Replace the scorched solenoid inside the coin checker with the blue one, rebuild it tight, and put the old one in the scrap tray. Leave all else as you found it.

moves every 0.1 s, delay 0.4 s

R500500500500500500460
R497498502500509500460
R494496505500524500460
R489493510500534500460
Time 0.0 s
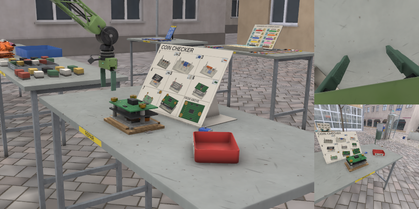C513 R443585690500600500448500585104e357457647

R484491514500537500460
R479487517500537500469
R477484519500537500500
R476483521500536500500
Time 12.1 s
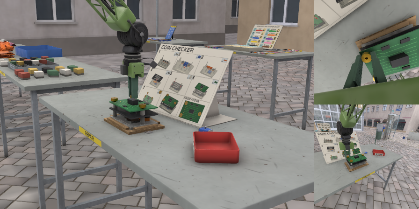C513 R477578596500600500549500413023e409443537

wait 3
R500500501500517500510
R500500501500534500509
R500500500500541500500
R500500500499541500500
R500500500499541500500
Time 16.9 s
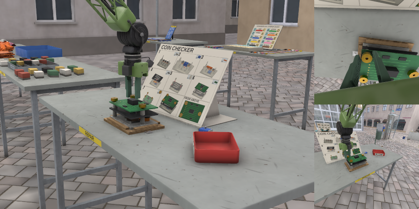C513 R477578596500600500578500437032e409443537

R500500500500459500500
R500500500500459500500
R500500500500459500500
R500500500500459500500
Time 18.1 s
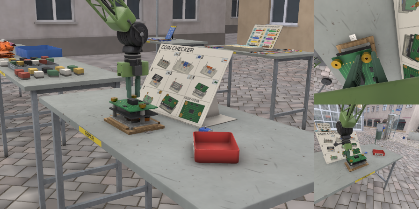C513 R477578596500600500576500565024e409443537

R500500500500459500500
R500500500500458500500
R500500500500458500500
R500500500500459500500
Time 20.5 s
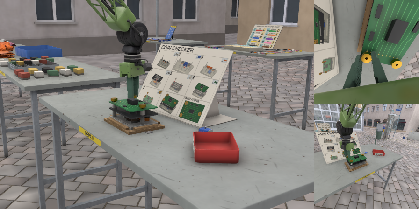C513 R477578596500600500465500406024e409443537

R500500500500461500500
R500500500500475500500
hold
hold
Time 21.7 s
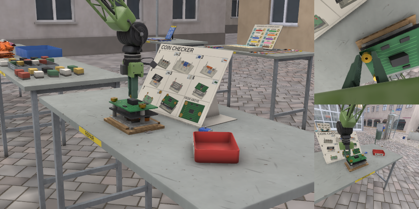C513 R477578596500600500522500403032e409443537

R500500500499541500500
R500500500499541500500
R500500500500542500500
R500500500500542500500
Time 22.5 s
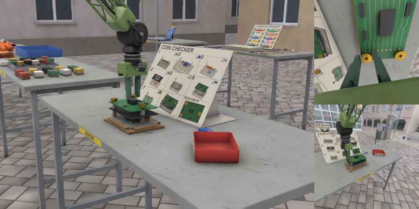C513 R477578596500600500416500445032e409443537

R500501500500541500500
R500500500500541500500
R500500500500541500500
R500500500500541500500
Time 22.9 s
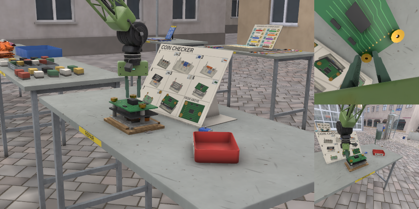C513 R477578596500600500400500503032e409443537

R500500500500541500500
R500500500500541500500
R500500500500542500500
R500500500500542500500
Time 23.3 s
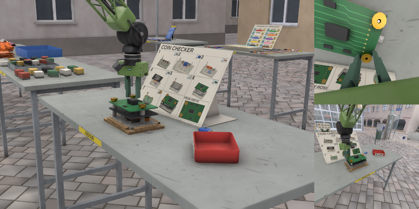C513 R477578596500600500419500559032e409443537

R500500500500541500500
R500500500500541500500
R500500500500541500500
R500500500500541500500
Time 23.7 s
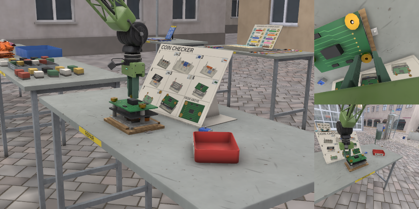C513 R477578596500600500468500595032e409443537

R500500500500541500500
R500500500500541500500
R500500500500541500500
R500500500500541500500
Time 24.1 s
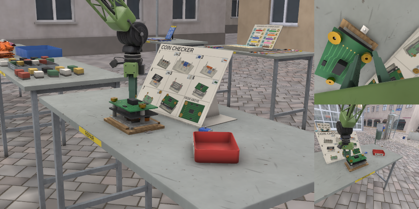C513 R477578596500600500528500596032e409443537

R500500500500541500500
R500500500500542500500
R500500500500542500500
R500500500500541500500
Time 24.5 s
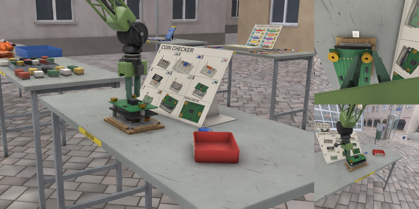C513 R477578596500600500578500563032e409443537

R500500500500541500500
R500500500500541500500
R500500500500541500500
R500500500500538500500
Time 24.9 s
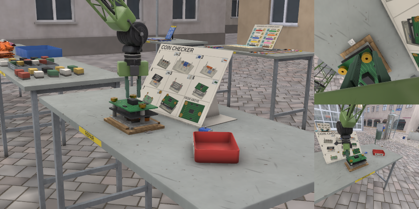C513 R477578596500600500600500507032e409443537

R500500500500524500500
R500500500499509500500
hold
R500500500500500500500
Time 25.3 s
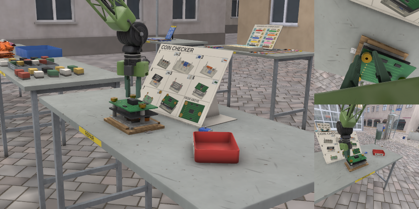C513 R477578596500600500586500449032e409443537

R500500500500497500481
R500500500500483500500
R500500500500468500500
R500500500500460500500
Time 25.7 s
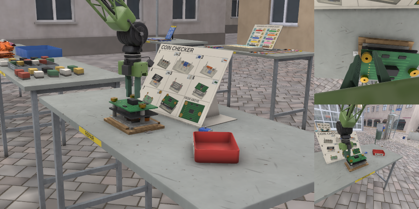C513 R477578596500600500578500437032e409443537

R500500500500459500500
R500500500500459500500
R500500500500458500500
R500500500500458500500
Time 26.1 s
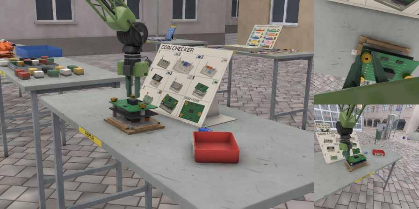C513 R477578596500600500593500464025e409443537

R500500500500459500500
R500500500500459500500
R500500500500459500500
R500500500500459500500
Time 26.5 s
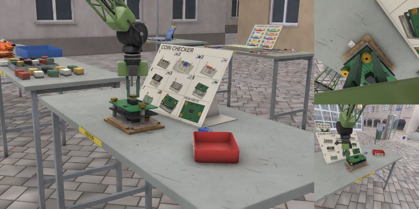C513 R477578596500600500597500524024e409443537

R500500500500459501500
R500500500500458501500
R500500500500458500500
R500500500500459500500
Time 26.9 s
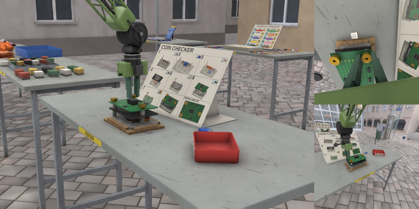C513 R477578596500600500566500575024e409443537

R500500500500459500500
R500500500500459500500
R500500500500459500500
R500500500500459500500
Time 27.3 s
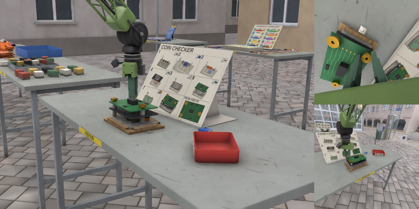C513 R477578596500600500511500599024e409443537

R500500500500459500500
R500500500500458500500
R500500500500458500500
R500500500500459500500
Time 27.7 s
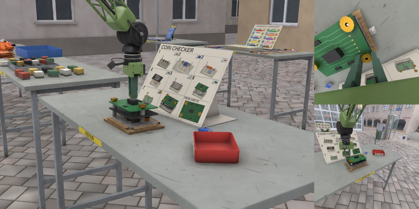C513 R477578596500600500452500588024e409443537

R500500500500459500500
R500500500500459500500
R500500500500459500500
R500500500500459500500
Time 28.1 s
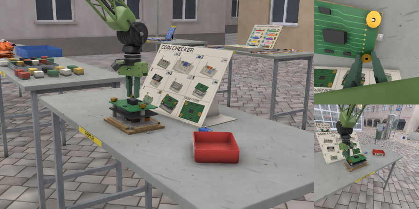C513 R477578596500600500410500545024e409443537

R500500500500458500500
R500500500500458500500
R500500500500459500500
R500500500500459500500
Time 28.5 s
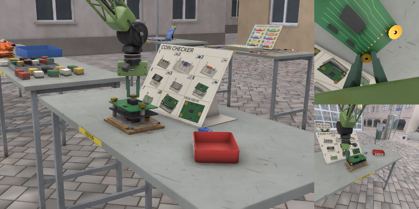C513 R477578596500600500401500486024e409443537

R500500500500459500500
R500500500500459500500
R500500500500459500500
R500500500500459500500
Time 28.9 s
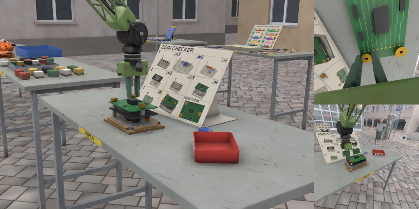C513 R477578596500600500427500432024e409443537

R500500500500459500500
R500500500500458500500
R500500500500458500500
R500500500500462500500
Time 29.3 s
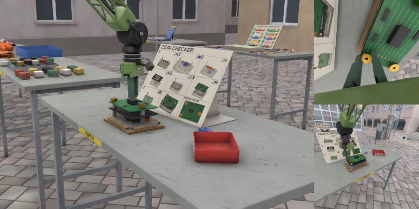C513 R477578596500600500479500402024e409443537

R500500500500476500500
hold
R500500500500498500500
hold
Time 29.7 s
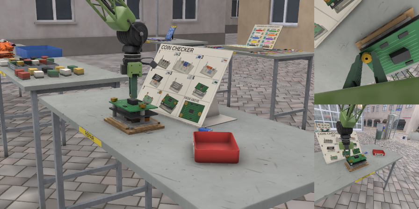C513 R477578596500600500539500408024e409443537

hold
R500500500500517500510
R500500500500534500508
R500500500500541500500
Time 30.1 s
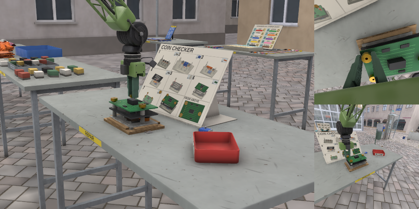C513 R477578596500600500552500415024e409443537

R500500500500541500500
R500500500500541500500
R500500500500541500500
R500500500500542500500
